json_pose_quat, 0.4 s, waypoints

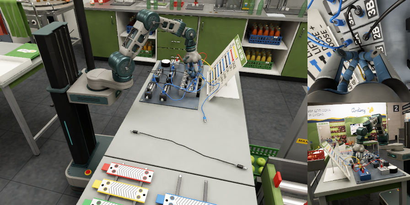R 621 206 917, 24 -11 -97, -32 93 -18, 11, tips 0 -16 158, 14 0 156, 0 14 156, -16 0 157. Base. Camera 563 -1046 1584, -13 80 -59, 99 16 -1
{"arm": {"position": [0.621, 0.206, 0.917], "rotation": [0.109, -0.171, 0.977, -0.073], "gripper": 0.011, "thumb": [0.000, -0.016, 0.158], "index": [0.014, 0.000, 0.156], "middle": [0.000, 0.014, 0.156], "ring": [-0.016, 0.000, 0.157]}, "base": [0.000, 0.000, 0.000]}

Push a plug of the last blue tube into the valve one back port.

{"arm": {"position": [0.622, 0.204, 0.916], "rotation": [0.108, -0.171, 0.976, -0.075], "gripper": 0.018, "thumb": [0.000, -0.018, 0.158], "index": [0.021, 0.000, 0.159], "middle": [0.000, 0.022, 0.159], "ring": [-0.019, 0.000, 0.157]}}
